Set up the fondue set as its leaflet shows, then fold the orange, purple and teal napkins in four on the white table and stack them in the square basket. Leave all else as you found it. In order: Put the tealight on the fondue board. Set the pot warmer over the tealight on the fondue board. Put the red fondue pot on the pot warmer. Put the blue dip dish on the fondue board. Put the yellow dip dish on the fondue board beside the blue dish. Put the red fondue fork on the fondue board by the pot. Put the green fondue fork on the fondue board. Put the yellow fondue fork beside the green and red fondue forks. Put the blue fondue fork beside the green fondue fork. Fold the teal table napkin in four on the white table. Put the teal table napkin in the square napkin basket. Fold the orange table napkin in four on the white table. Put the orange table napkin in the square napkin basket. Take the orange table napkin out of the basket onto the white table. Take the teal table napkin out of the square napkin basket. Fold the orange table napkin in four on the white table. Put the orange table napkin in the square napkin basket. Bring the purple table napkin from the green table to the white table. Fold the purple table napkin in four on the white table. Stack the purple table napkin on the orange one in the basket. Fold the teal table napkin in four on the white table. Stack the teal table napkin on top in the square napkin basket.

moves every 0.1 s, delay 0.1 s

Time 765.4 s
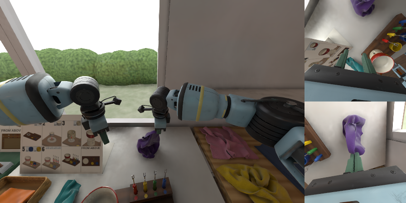C528 R509593344500599517500483599002e576536296 L452579322500600510554508417042e387529277 E500529

R503464505503500500500
R503464505503500500500
R503463505504500500500
R503464504504500500500e500481496
R503464504503500500500e498478494
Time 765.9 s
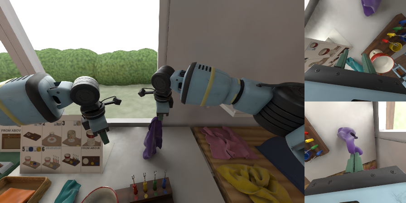C528 R511573346500597524500476597002e577527294 L452579322500600510554508417042e387529277 E500529

R503463504504500500500e499480494
R504464504504500500500
R505464504504500500500
R505464504503500500500
R504463504503500500500
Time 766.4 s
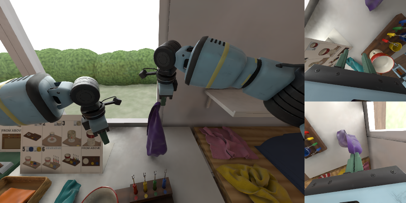C528 R513554348500595530500470595002e576518291 L452579322500600510554508417042e387529277 E500529

R504465504504500500500
R504473503e497486494
R503483502502500499500e497489495
R501492501
R500497500501500500500
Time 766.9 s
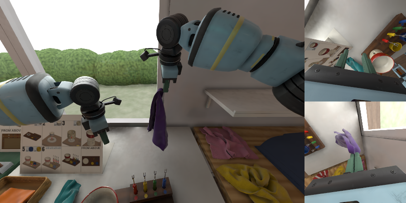C528 R515539350500594534499466594002e575510288 L452579322500600510554508417042e387529277 E500529

R500500500
hold
hold
hold
hold
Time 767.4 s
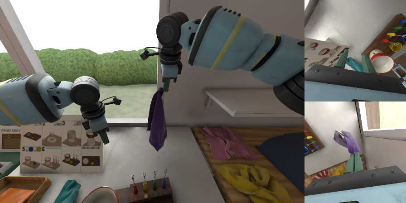C528 R515539350500594535499465594002e575510288 L452579322500600510554508417042e387529277 E500529

hold
hold
hold
hold
hold
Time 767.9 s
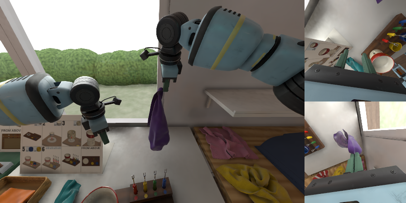C528 R515539350500594535499465594002e575510288 L452579322500600510554508417042e387529277 E500529

hold
hold
hold
hold
hold
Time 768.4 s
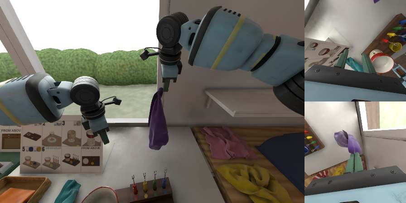C528 R515539350500594535499465594002e575510288 L452579322500600510554508417042e387529277 E500529

hold
hold
hold
hold
hold
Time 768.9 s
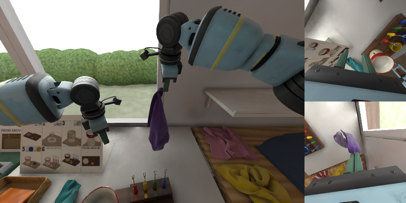C528 R515539350500594535499465594002e575510288 L452579322500600510554508417042e387529277 E500529

hold
hold
hold
hold
hold
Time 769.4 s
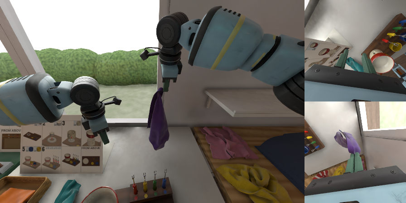C528 R515539350500594535499465594002e575510288 L452579322500600510554508417042e387529277 E500529

hold
hold
hold
hold
hold
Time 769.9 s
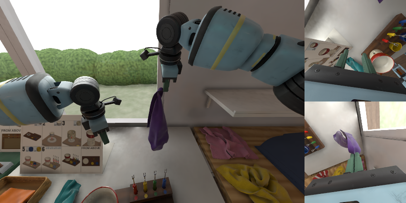C528 R515539350500594535499465594002e575510288 L452579322500600510554508417042e387529277 E500529

hold
hold
hold
hold
hold
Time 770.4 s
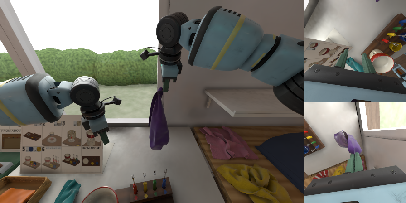C528 R515539350500594535499465594002e575510288 L452579322500600510554508417042e387529277 E500529

hold
hold
hold
hold
hold
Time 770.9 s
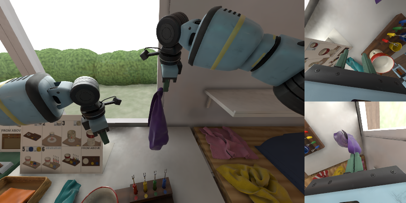C528 R515539350500594535499465594002e575510288 L452579322500600510554508417042e387529277 E500529

hold
hold
hold
hold
hold
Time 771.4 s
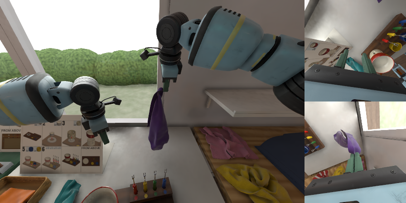C528 R515539350500594535499465594002e575510288 L452579322500600510554508417042e387529277 E500529

hold
hold
hold
hold
hold
R505496499500499500500 L506500501502501496500
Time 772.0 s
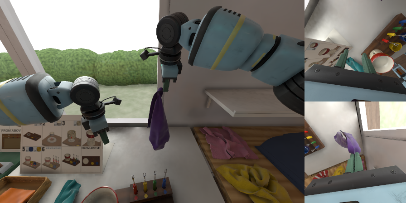C528 R515539350500594535499465594002e575510288 L452579322500600510554508417042e387529277 E500529

R510492498501498499500 L512500501503502492500
R515487496502497499500 L518501501505503488500
R518485495502497499500 L522501502506503485500
R519485495501497499500 L523500503506504484500
R519486496501497498500 L523500503506504484500
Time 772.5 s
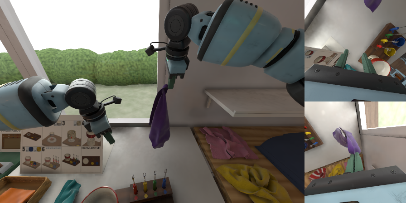C528 R520534349500593537495463593002e580508286 L459579323516597517552506415042e384532275 E500529

R518487496502496498500 L523500504506504484500e492511495
R517487495502496498500 L524499505507504484500e494509496
R518487495502497499500 L524499506507504484500
R517488496501497499500 L522500506506503484500
R516489497502496498500 L522499507506503484500
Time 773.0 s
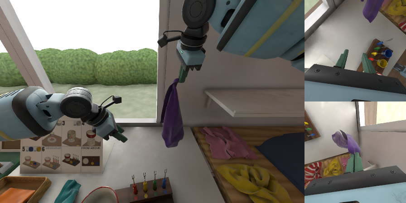C528 R530527346500592539488461591002e588506282 L472579325545586525547502412042e381538274 E500529

R516490496502496498500e513495492 L523499508506503484500
R515490495502497499500e513494491 L522499509506503484500
R516490496502497499500 L522498509507502483500
R515491496501497498500 L522498509507502484500
R515491496501497498500 L522499509507502484500
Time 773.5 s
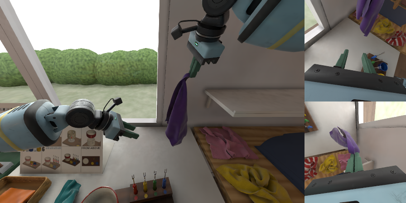C528 R538522344500591542482458589002e595504278 L483578329567568530542499409042e380548273 E500529

R514491496502497499500 L523499510507502484500
R514492496502497499500 L523499509507502484500
R513492496502497498500 L523498510507502484500
R513493497502497498500 L522498510506503484500
R512494497502497498500 L521498510506502484500
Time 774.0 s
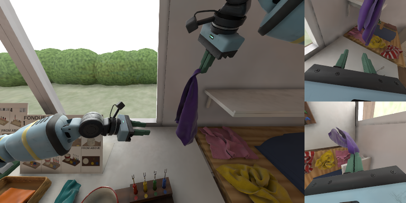C528 R546517342500589546475456586002e601504275 L496578335586538535538499407042e384559276 E500529

R512494496502497499500 L521498510506502484500
R510495497501497499500 L517498508506501487500
R507497498 L511499506504500492500
L505499503502500496500
hold
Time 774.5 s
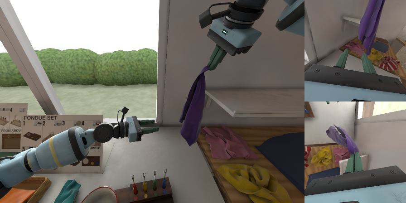C528 R552514340500588548470454584002e605504273 L506577340593513534535500406042e391575277 E500529

hold
hold
hold
hold
hold
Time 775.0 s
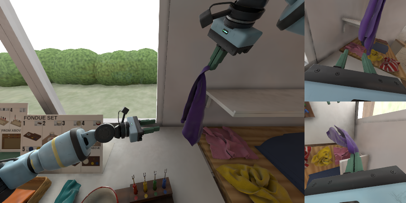C528 R552514340500588548470455584002e605504273 L506577340593512535535500406042e392577277 E500529

hold
hold
hold
hold
hold
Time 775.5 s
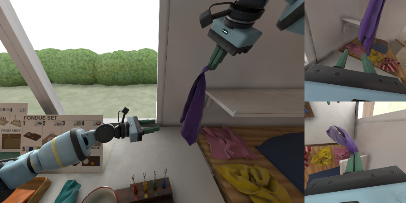C528 R552514340500588548470455584002e605504273 L506577340593512534535500406042e392577277 E500529

hold
hold
hold
hold
hold
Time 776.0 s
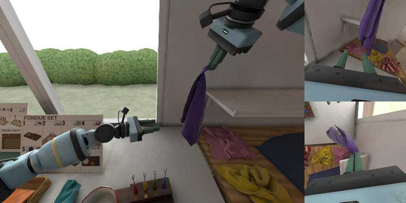C528 R552514340500588548470455584002e605504273 L506577340593512535535500406042e392577277 E500529

hold
hold
hold
hold
hold
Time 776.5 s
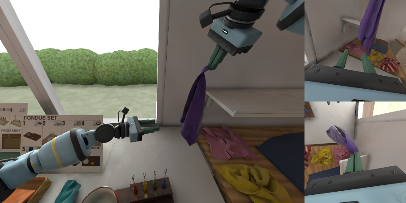C528 R552514340500588548470455584002e605504273 L506577340593512535535500406042e392577277 E500529

hold
hold
hold
hold
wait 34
L506499501e503495505
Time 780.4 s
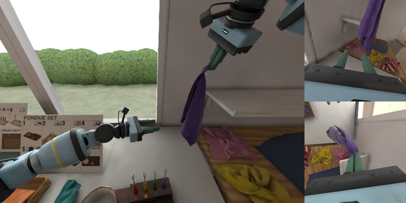C528 R552514340500588548470455584002e605504273 L506577340593512535535500406042e392577277 E500529

L514497502e508491510
L521495503e514488514
R501499500501500500500 L525494504500500500497e517486516
L526494505e519484517
L526494504e519482516
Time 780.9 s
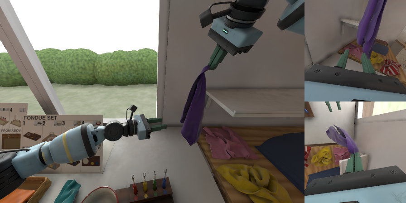C528 R552514340500588548470454584002e605504272 L516574341593512534535500406039e397572282 E500529

L526494505e520480515
L525494504e520481514
R500501500 L519496504e516487510
L512498503e511494506
L506498501
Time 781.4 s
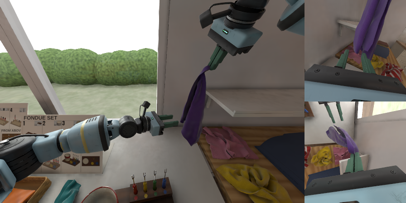C528 R552514340500588548470454584002e605504272 L528572344593512534535500406039e407563290 E500529

hold
hold
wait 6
L504501501
L508502503500500500497e509509501
L513503504e514515501
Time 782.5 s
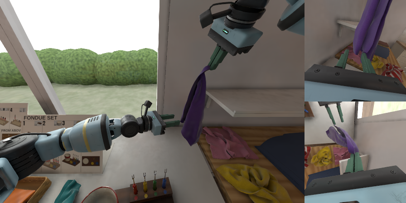C528 R552514340500588548470454584002e605504272 L529571344593512534535500406039e410563290 E500529

L515503505e516516502
L516503505e517511503
L515504506
L512501505
L508502502
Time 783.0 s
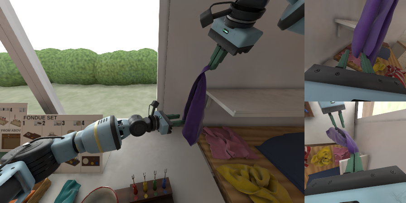C528 R552514340500588548470454584002e605504272 L537573346593512534535500406036e418569292 E500529

L503501501
hold
hold
hold
hold
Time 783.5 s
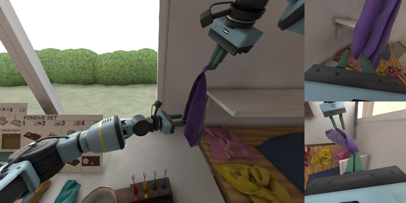C528 R552514340500588548470454584002e605504272 L539573347593512534535500406036e420569292 E500529

hold
hold
hold
hold
hold
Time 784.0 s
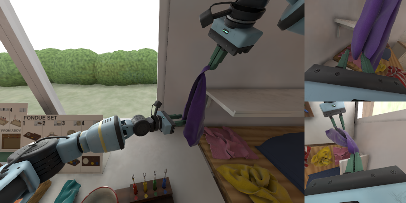C528 R552514340500588548470454584002e605504272 L539573347593512534535500406036e420569292 E500529

hold
hold
hold
hold
hold
L502500501500500500493
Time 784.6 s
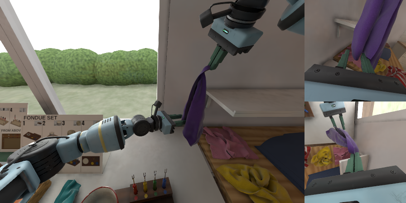C528 R552514340500588548470454584002e605504272 L539573347593512534535500406036e420569292 E500529

L503500501500500500485
L503500501
hold
hold
L500501500
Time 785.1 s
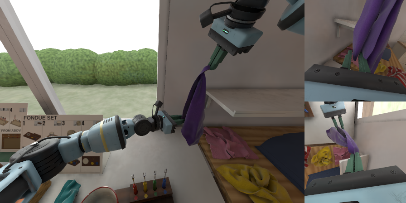C528 R552514340500588548470454584002e605504272 L540573348593512534535500406021e421569292 E500529

L501501500500500500491
hold
hold
hold
L500500500500500500494
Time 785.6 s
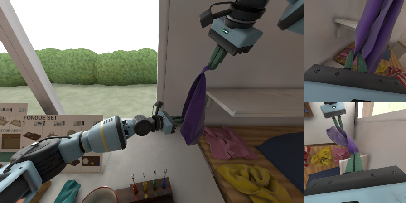C528 R552514340500588548470454584002e605504272 L540574348593512534535500406012e421569292 E500529

L500500500500500500494
hold
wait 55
R500501502 L495497501500500504500
R499503505499501500500 L489495502500500508500
R499505507499502500500 L483491504501500511500
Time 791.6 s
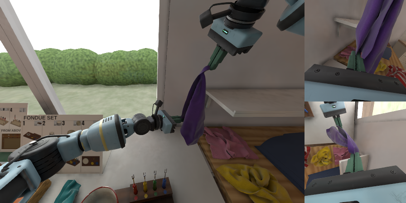C528 R552514341500588548471454584002e605504273 L539573348593515534535501406003e421568292 E500529

R499506508499503500500 L480491504501501512500
R499507509499503501500 L478491504500501513500
R499508509498503501500 L478492504500501514500
R500508509499503500500 L478492505501501515500e491473500
R499509509499503500500 L477492505501501515500e492473499
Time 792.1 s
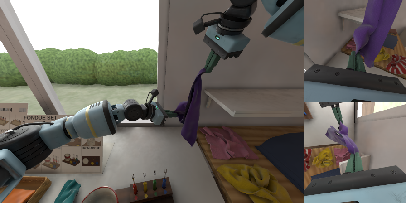C528 R552518345502589545476456587002e602505275 L528568350587536534532510406003e414556293 E500529

R499510509499503501500 L475492506500500514500e492477498
R499510509499503501500 L475493506500500514500e493479498
R499512509499503500500e496502503 L475494506500501514500e495480498
R499512509499503500500 L475493507500501514500
R499513508499503501500 L476493507501500514500
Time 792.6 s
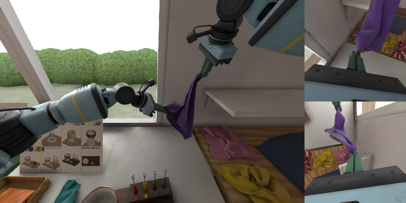C528 R551524350504590543481458589002e600507278 L514564353575558533528518406003e410544292 E500529

R499516509498503501500 L478494507501500514500
R500516510498503500500 L479494508501500514500
R499518510499503500500 L479494509500501515500
R498521510499503501500 L480493509500501515500
R498522510499503501500 L481492509500500514500
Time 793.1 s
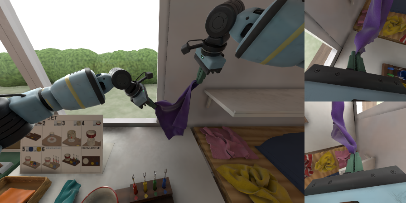C528 R551533355505591541486460591002e598510281 L502561357557575533521526406003e411535292 E500529

R499523510499503500500 L482494509501500514500
R499524511499503500500 L482495509501500514500
R499524511498503501500e495507506 L483497509501501514500
R499523511498503501500 L483498510500501514500
R499522510499503500500 L485499510500500514500
